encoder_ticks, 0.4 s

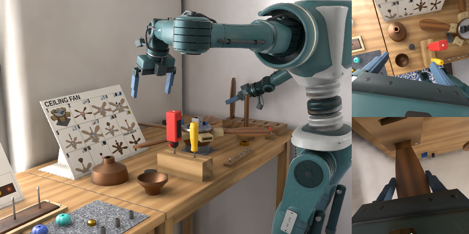R joints 42 64 -73 60 38 8 -136, 591 -545 912, 89 0 -46, 0 100 0, 77. L joints 103 74 -101 119 87 -71 20, 446 297 1102, 31 -15 -94, -42 -91 0, 110. Torso joints 503. Base. Camera -422 1430 1358, 55 -80 -23, -83 -56 -1
2531,2777,1220,2730,2484,2134,504,77,3216,2892,903,3396,3038,1244,2277,110,503,0,0,2048

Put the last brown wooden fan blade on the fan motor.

2659,2885,1121,2896,2490,2041,601,67,3216,2892,903,3396,3038,1244,2277,110,503,0,0,2048
